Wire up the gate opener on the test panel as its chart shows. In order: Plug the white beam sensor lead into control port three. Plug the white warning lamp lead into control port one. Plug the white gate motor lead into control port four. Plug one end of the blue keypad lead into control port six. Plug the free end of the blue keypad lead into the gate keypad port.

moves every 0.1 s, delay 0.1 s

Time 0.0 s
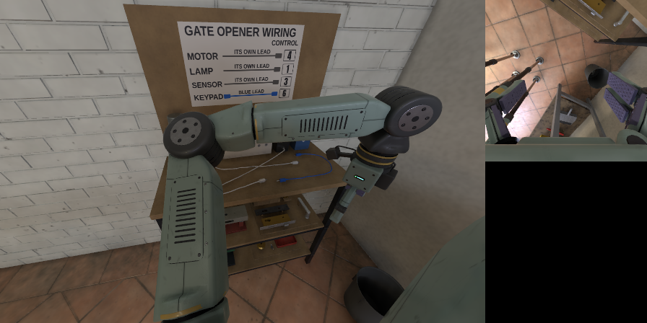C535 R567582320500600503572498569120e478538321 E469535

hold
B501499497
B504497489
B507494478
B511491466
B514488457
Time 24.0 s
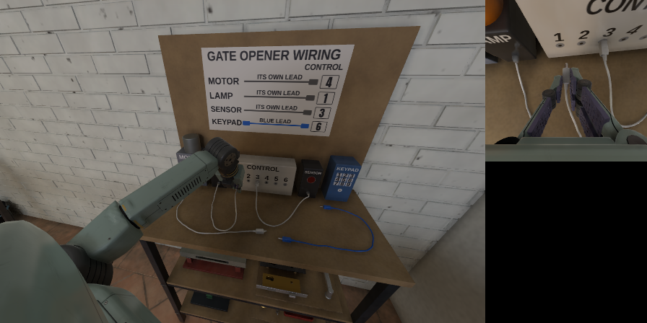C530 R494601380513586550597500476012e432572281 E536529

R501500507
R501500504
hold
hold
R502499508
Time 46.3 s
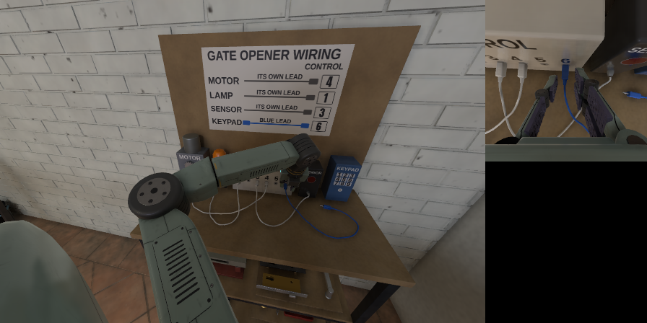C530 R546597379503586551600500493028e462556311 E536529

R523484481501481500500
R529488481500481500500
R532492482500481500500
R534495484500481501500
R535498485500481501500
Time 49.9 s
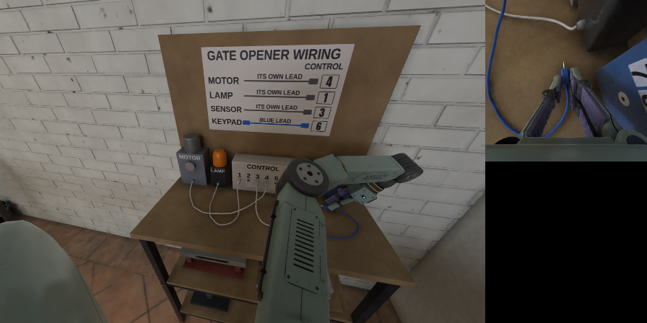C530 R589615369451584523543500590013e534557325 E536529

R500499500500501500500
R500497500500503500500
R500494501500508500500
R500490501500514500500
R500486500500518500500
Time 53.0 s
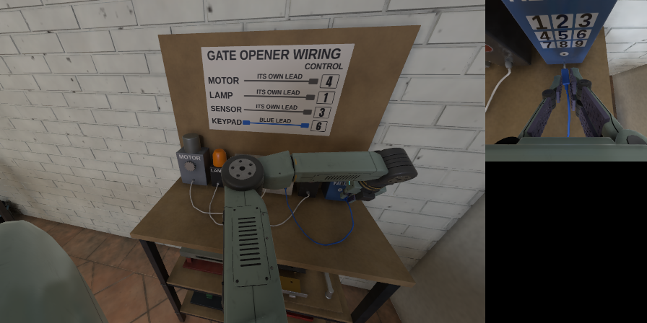C530 R598601368513584552597500476012e500556327 E536529

R501500508
R501500507
R501500508
R501500509
R502500510
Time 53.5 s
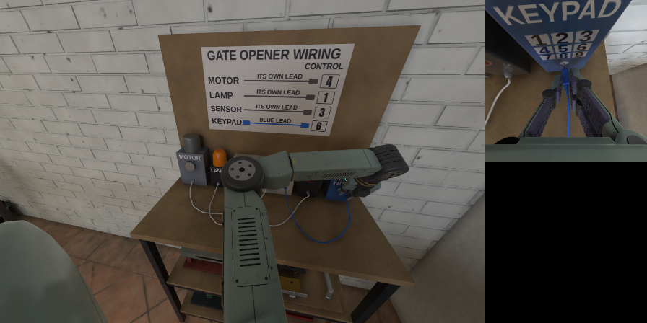C529 R599601372513584552597500475012e501557327 E536529

R502500512
R502500511
R502501509
R501501504
R500501500
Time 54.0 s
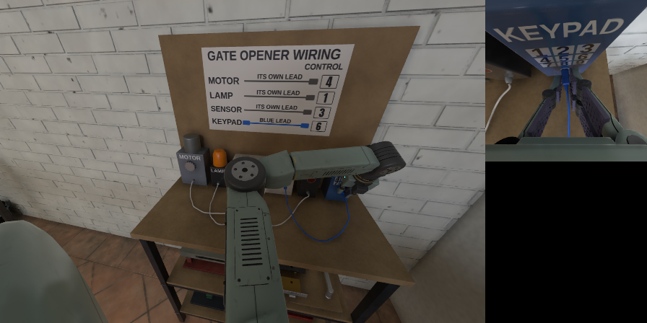C529 R599601375513585551597500475012e502557328 E536529

R499501498
hold
hold
R500500499500500500533
hold
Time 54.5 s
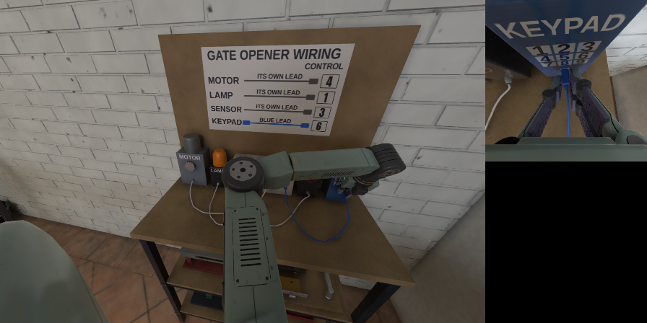C530 R599601374514584553597500475013e501557327 E536529

hold
hold
hold
hold
hold
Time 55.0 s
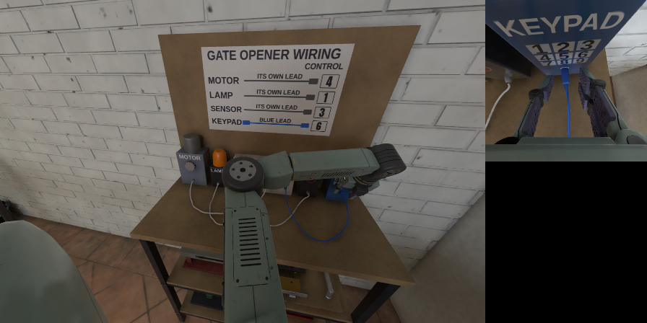C530 R599601374514584553597500475046e501557327 E536529

hold
R500499500
R500496497
R499490493
R497482486
R496476478501500500500
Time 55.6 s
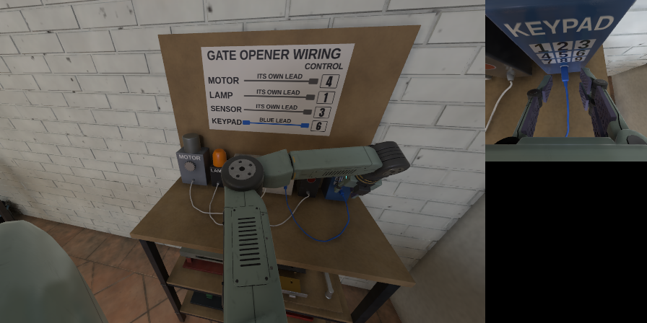C530 R598597371514584553597500475046e501554326 E536529

R495472471e494487495
R495472467501500500500e496498499
R494475465e497498499
R494477465500500500500e498491496
R494478466501500500500
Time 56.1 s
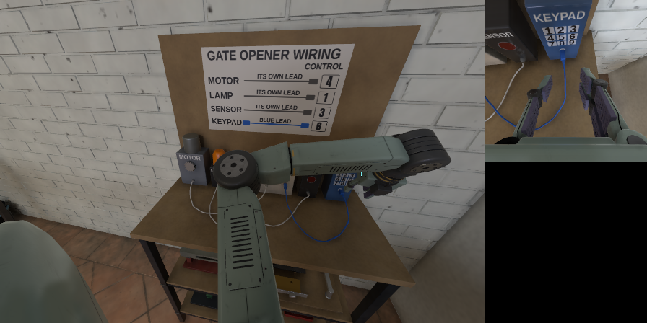C530 R596582353515582555597500474046e498550324 E536529

R494482468
R496488476
R498493486500500500500
R499497494
hold
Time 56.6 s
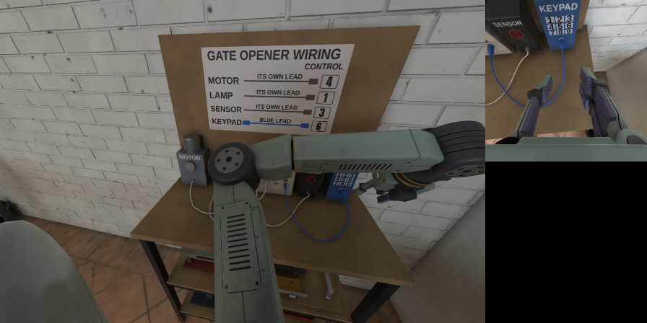C530 R594576342515582556597500474046e497545322 E536529

hold
hold
hold
hold
hold
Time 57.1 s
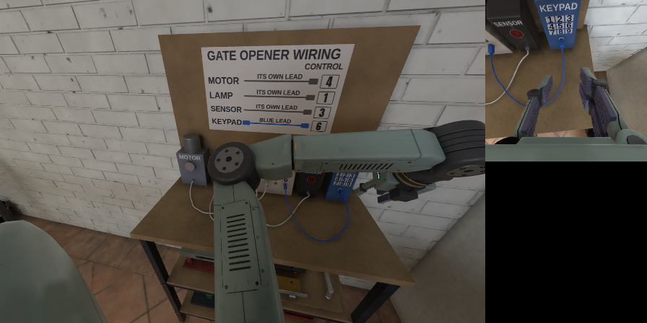C530 R594576342515582555597500474046e497545322 E536529

hold
hold
hold
hold
hold
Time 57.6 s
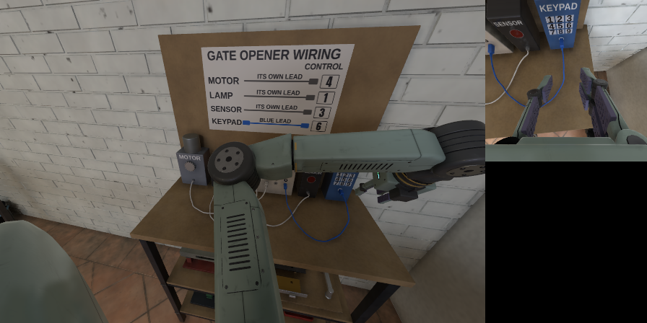C530 R594576342515582555597500474046e497545322 E536529

done
